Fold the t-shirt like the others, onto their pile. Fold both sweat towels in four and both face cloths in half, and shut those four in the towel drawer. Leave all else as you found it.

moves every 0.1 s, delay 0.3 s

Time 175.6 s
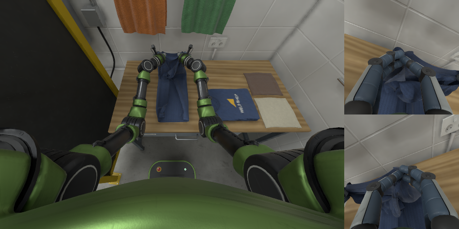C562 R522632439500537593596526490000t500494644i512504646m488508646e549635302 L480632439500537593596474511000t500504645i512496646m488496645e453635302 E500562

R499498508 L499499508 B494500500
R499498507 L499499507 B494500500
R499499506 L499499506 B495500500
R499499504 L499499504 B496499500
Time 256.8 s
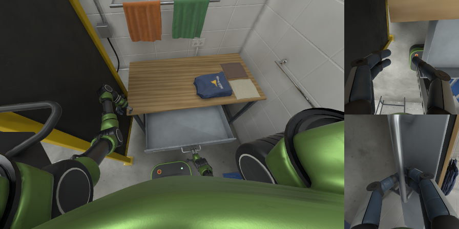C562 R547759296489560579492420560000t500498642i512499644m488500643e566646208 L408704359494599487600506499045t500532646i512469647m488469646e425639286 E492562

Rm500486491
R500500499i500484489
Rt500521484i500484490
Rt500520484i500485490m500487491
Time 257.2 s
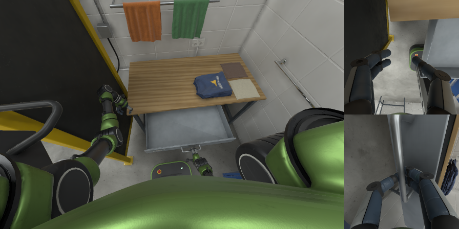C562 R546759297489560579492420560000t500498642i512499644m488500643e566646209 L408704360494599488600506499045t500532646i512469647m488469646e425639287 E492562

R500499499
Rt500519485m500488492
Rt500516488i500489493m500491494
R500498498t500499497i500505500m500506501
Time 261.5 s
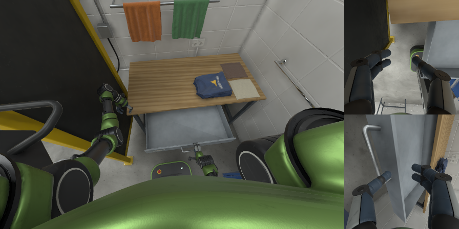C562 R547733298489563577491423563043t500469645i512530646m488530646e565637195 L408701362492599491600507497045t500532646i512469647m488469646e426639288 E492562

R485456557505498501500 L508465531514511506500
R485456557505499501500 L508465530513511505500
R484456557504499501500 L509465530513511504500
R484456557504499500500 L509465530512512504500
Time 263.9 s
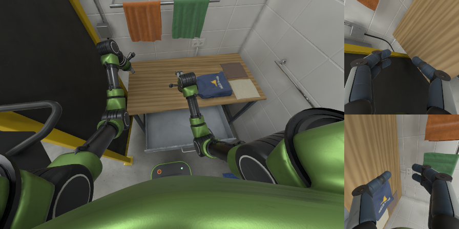C562 R512647399482540590491408539044t500469645i512530646m488530646e544650283 L428633415485564575557567453045t500532646i512469647m488469646e436625305 E492562

R474439533506500502500 L512452510513513511500
R475437531506499502500 L512451508513513512500
R475436527506499502500 L511450506514512512500
R476434524506499502500 L510449504514512513500
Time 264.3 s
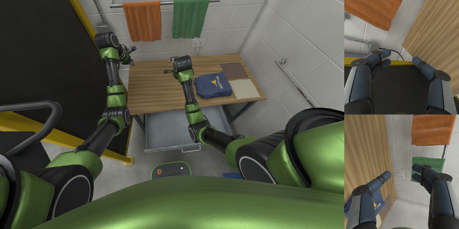C562 R504629412481535592493406534044t500469645i512530646m488530646e537641298 L431619420490552585543579456045t500532646i512469647m488469646e437622307 E492562

R476433519506499503500 L508447502514512513500
R477432515506500503500 L507447500513512514500
R478430510506500503500 L506446498513511515500
R480432506506500503500 L505447496513510514500
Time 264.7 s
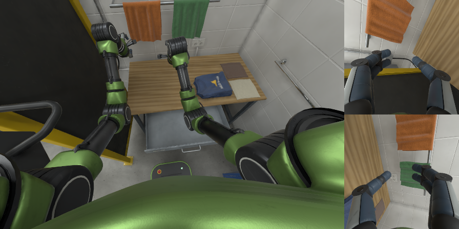C562 R495607423479528594495404527044t500469645i512530646m488530646e529627313 L435601423498537593524590465045t500532646i512469647m488469646e439619310 E492562

R486449503 L504460496510507511500
hold
R497488499
hold
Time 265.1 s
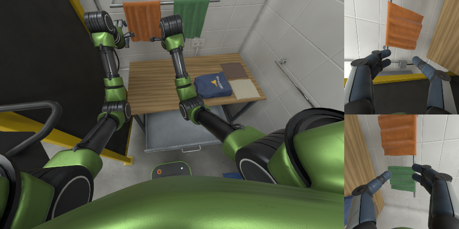C562 R489588426479522595497402522044t500469645i512530646m488530646e525618319 L437587423504525597508596475045t500532646i512469647m488469646e439616312 E492562

hold
hold
R501499498
hold
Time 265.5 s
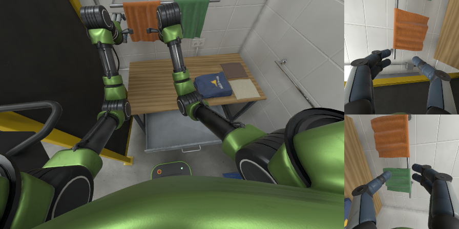C562 R486581427478520596498402520044t500469645i512530646m488530646e523614321 L438581423506521598502598479045t500532646i512469647m488469646e439615312 E492562

R501499497 L500499498
hold
L500500498
hold
R501499498 L500499498
hold
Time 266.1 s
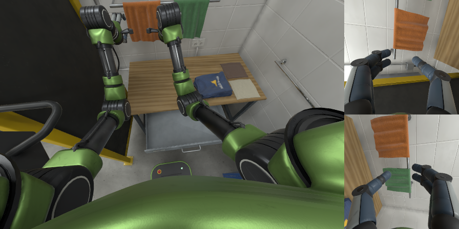C562 R486581426478520596498402520044t500469645i512530646m488530646e523615321 L437581422506521598502598479045t500532646i512469647m488469646e439615312 E492562

hold
B501500500
B506499501
R501500499 B514497502
B522496502
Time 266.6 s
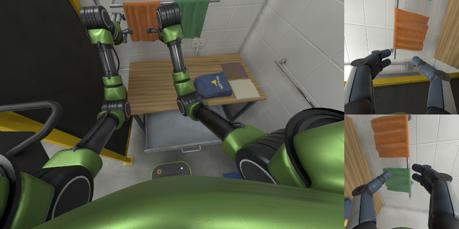C562 R486581426478520596498402520044t500469645i512530646m488530646e523615321 L437581422506520598502598479045t500532646i512469647m488469646e439615312 E492562

B528495503
B534494504
B539493504
L501499498 B543492505
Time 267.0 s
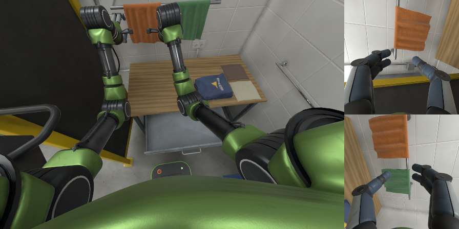C562 R486581427478520596498402520044t500469645i512530646m488530646e523615323 L437581423506520598502598480045t500532646i512469647m488469646e439615314 E492562

B546492505
B548491505
B549491505
B548491506
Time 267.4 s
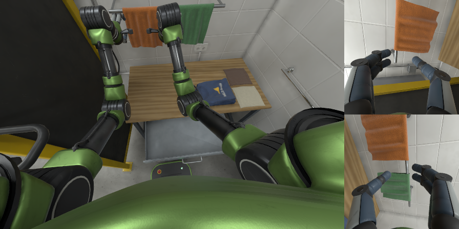C562 R487581427478520596498402520044t500469645i512530646m488530646e523615319 L437581423506521598502598479045t500532646i512469647m488469646e439615310 E492562

B546492505
B543493505
B540493504
B535494504
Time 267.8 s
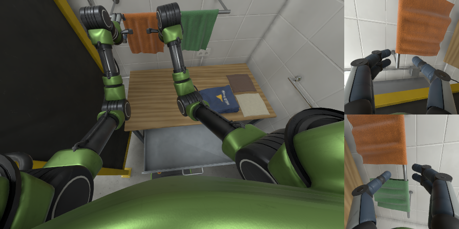C562 R487581426478520596498402520044t500469645i512530646m488530646e523615321 L437581422506521598502598479045t500532646i512469647m488469646e439615312 E492562

B529495503
B522496503
B515497502
B508498501
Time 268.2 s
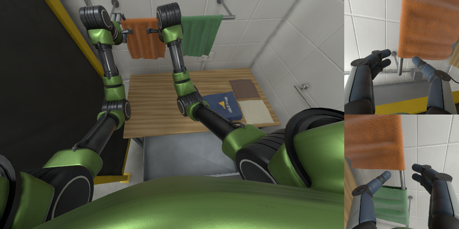C563 R487581426478520596498402520044t500469645i512530646m488530646e523615320 L437581422506521598502598479045t500532646i512469647m488469646e439615311 E492562

hold
hold
hold
hold
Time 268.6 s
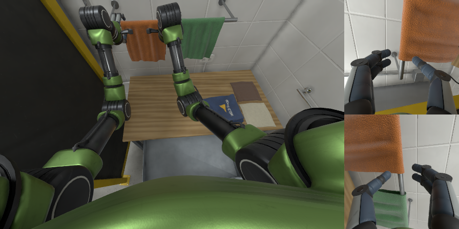C563 R487581425478520596498402520044t500469645i512530646m488530646e523615320 L437581422506521598502598479045t500532646i512469647m488469646e439615311 E492562

hold
hold
hold
hold
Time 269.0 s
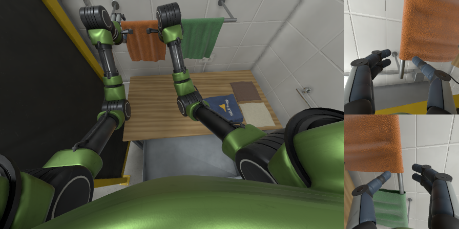C562 R487581426478520596498402520044t500469645i512530646m488530646e523615322 L437581423506520598502598479045t500532646i512469647m488469646e439615313 E492562

hold
hold
hold
hold
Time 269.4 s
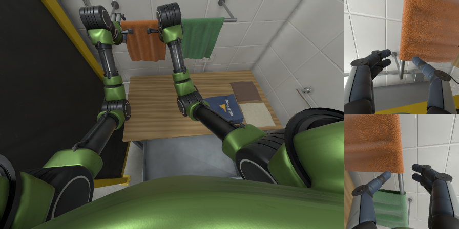C562 R487581426478520596498402520044t500469645i512530646m488530646e523615321 L437581422506521598502598479045t500532646i512469647m488469646e439615312 E492562

R499500507496500500500 L500500507496500500500
R497501514492500499500 L499501514492500499500
R496502520489500499500 L498502520489500499500
R495503522487500499500 L497503522488500499500
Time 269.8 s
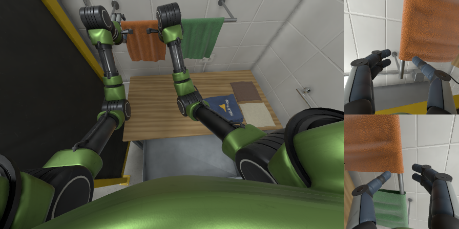C562 R487581426478520596498402520044t500469645i512530646m488530646e523615321 L437581423506521598502598479045t500532646i512469647m488469646e439615312 E492562

R495503523487500499500 L497503523487500499500
R495502522487500499500 L498502522488500499500
R497501515 L499501515491500499500
hold
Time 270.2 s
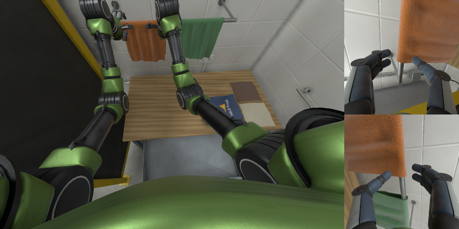C562 R485583434479533592497406533044t500469645i512530646m488530646e522604327 L436583430506533594503594467045t500532646i512469647m488469646e438605318 E492562

R501499501498500500500
hold
hold
hold
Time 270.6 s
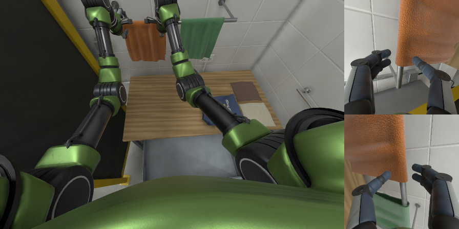C562 R484584438479540589497409540044t500469645i512530646m488530646e521597330 L436583434506540591504591460045t500532646i512469647m488469646e438598321 E492562

hold
hold
R500500499 L501499499
L501499499
R501499499
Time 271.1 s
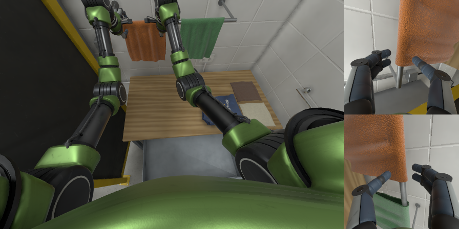C562 R484583438479540589497409540044t500469645i512530646m488530646e521597331 L436583434506540591504591459045t500532646i512469647m488469646e438598322 E492562

R501499499
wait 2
R501502504498500500500 L500501504498500500500
R500504509497500500500 L499503509497501500500
R500506513495500500500 L498505513496501500500
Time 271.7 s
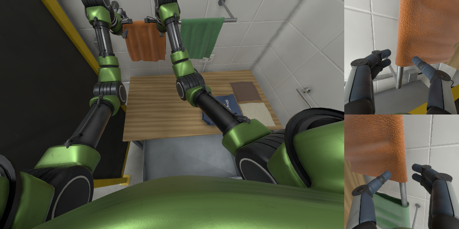C562 R484583438479540589497409540044t500469645i512530646m488530646e521597331 L436583434506540591504591459045t500532646i512469647m488469646e438598322 E492562

R500507515495500500500 L497506514495500500500
R501507515495500500500 L497506515495500500500
R501507514495500500500 L497505513495500500500
R501505509 L498503509
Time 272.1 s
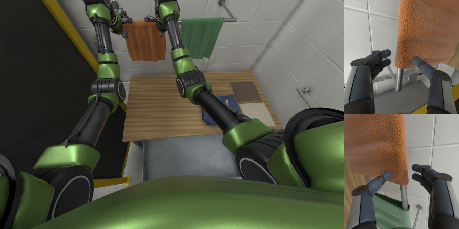C562 R484585441479543588497410544044t500469645i512530646m488530646e521594332 L435585437507543590503590456045t500532646i512469647m488469646e437594323 E492562

R501502504498500500500 L499502504498500500500
L500500500
hold
hold
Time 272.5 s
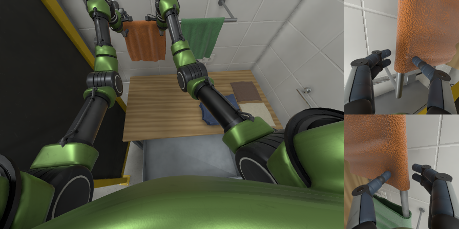C562 R483588446479548585497412548044t500469645i512530646m488530646e522586334 L434587442507548588503588452045t500532646i512469647m488469646e437587325 E492562

L501499498
hold
hold
hold
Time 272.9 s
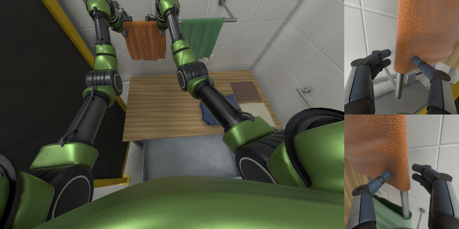C562 R484588446479548585497413548044t500469645i512530646m488530646e522586335 L434587442507548587504587452045t500532646i512469647m488469646e437586325 E492562

L501499497
hold
hold
hold
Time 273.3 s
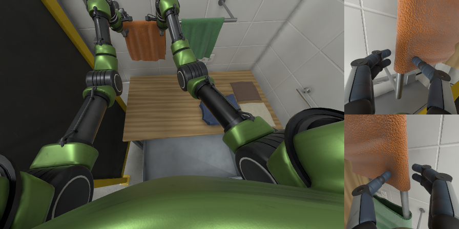C562 R484588446479548585497413548044t500469645i512530646m488530646e522586335 L434587442507548587504587452045t500532646i512469647m488469646e437586325 E492562

hold
hold
hold
hold
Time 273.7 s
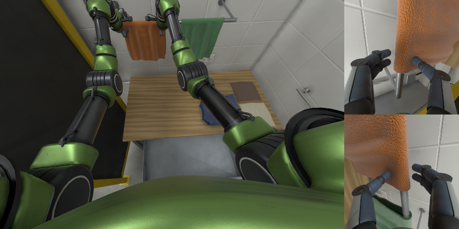C562 R484588446479548585497413548044t500469645i512530646m488530646e522586335 L434587442507548587504587452045t500532646i512469647m488469646e437587325 E492562

hold
hold
hold
Rt500504500i500495500m500496500 Lt500495500i500505500m500505500
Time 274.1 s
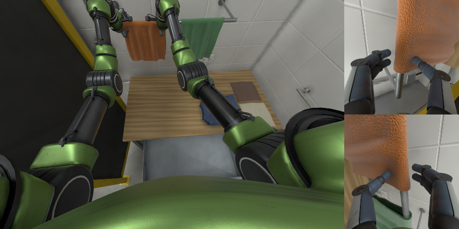C562 R484588446479548585497413548044t500469645i512530646m488530646e522586335 L434587442507548587504587452045t500532646i512469647m488469646e437587325 E492562

hold
Rm500496500 Lt500494500i500505500m500505500
Rt500504500i500495500m500496500 Lt500494500i500505500m500505500
Rt500504500i500496500m500496500 Lt500494500i500505500m500505500
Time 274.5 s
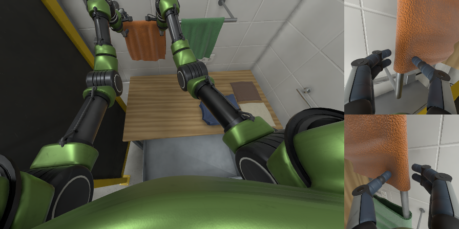C562 R484588446479548585497413548039t500471645i512527646m488528646e522586335 L434587442507548587504587452039t500529646i512472647m488472646e437587325 E492562

Ri500496500m500496500 Lt500494500i500505500m500505500
Rt500504500i500496500m500496500 Lt500494500i500505500m500505500
Rt500504500i500495500m500496500 Lt500494500i500505500m500505500
Rm500496500 Lt500493499i500505500m500505500
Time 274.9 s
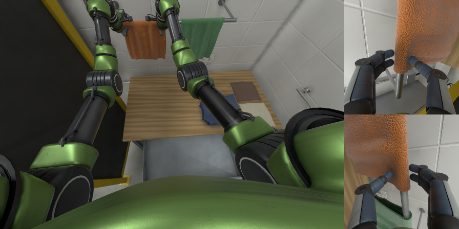C562 R484588446479548585497413548031t500475645i512523646m488524646e522586335 L434587442507548587504587452028t500522646i512478647m488477647e437587325 E492562

Rt500504500i500495500m500495500 Lt500498499i500506500m500506500
Rt500504501i500494500m500495500 Li500507500m500507500
Rm500494500 Li500508499
Rt500505500i500493499m500494499 Li500508499m500508499
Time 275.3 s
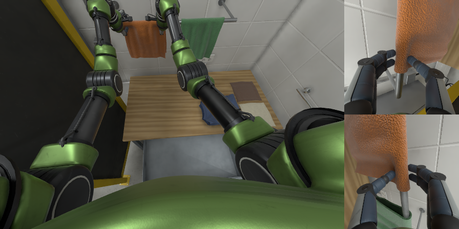C562 R484588446479548585497413548025t500479645i512521647m488521647e522586335 L434587442507548587504587452025t500521647i512480648m488479648e437587325 E492562

Rt500507499i500495499m500493499 Lt500496499i500505498m500505498
Rt500504498i500495498m500496498 Lt500492498i500508497m500508497
Rt500507497i500492497m500493497 Lt500488496i500511496m500511496
Rt500511496i500489496m500490497 Lt500487496i500512496m500512496
Rt500512496i500488496m500488497
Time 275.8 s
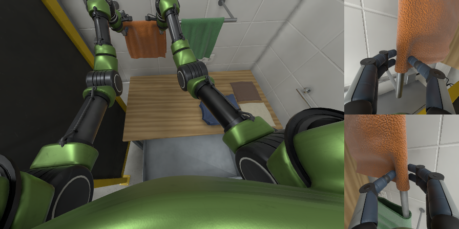C562 R484587446479548585497413548023t500480646i512520648m488521648e522586335 L434587442507548588504588452024t500522646i512481648m488481648e437586326 E492562

Lt500488496
hold
hold
hold
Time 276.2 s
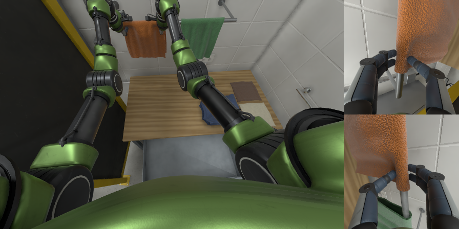C562 R484588446479548585497413548022t500481646i512520648m488520647e522586335 L434587442507548588504588452023t500521646i512481648m488481648e437586326 E492562

R501499498 L501499498
R501499497 L501499497
R501498496 L501498496
R501497495 L501498495
R501497494 L501497494
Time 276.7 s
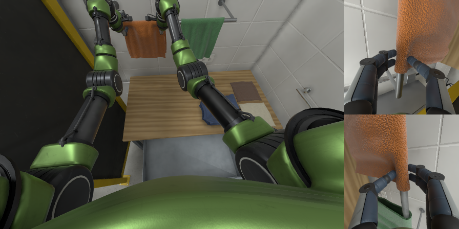C562 R484588446479548585497413548022t500481646i512520648m488520648e522586335 L434587442507548587504588452023t500521646i512481648m488481648e437587325 E492562

R502496493 L501497494
R502496492 L501497493
L501497493
R501496493i500488496 L501497494
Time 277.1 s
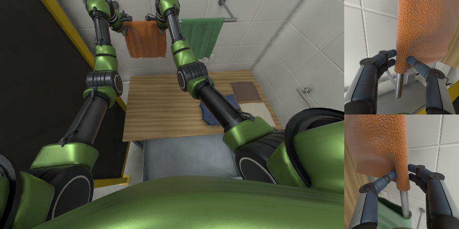C563 R484587445479548585497413548022t500481646i512520648m488520648e522587334 L434586440507548587504587452022t500520645i512481648m488480648e437587324 E492562

R501497495 L501499496
R501500498 L501500499i500506498
R501501501 Lt500496499m500506498
R501502501t500505498i500496499 L501501500i500505498m500506498
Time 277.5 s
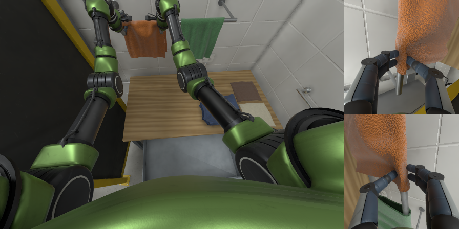C562 R484586444479548585497412548015t500484645i512515646m488517647e522588335 L435585439507548588503588452008t500513643i512489646m488487646e437588326 E492562

R501501500t500504499m500494498 L501500499
hold
R501501499 L501500498t500497499m500506498
Ri500496499
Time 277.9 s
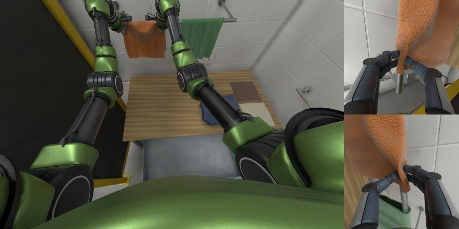C562 R484586444479548585497412548006t500489643i512511645m488514646e522588335 L435585440507548588503588452005t500511643i512490645m488488646e437588326 E492562

R501500499t500504499m500494498 L501499498
R501500498 L501499497t500497499
hold
R501500498m500493498 L501499497
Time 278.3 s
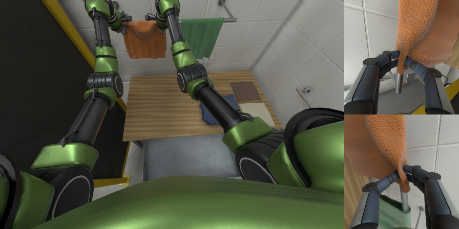C562 R484586443479548585496413548005t500490643i512510645m488514646e522588335 L435585439507548587503588452005t500511643i512490645m488488646e437589325 E492562

R501499497i500495499 L501498497
Lt500497499
R501499497t500504499 L501498497
R501499497 L501498496
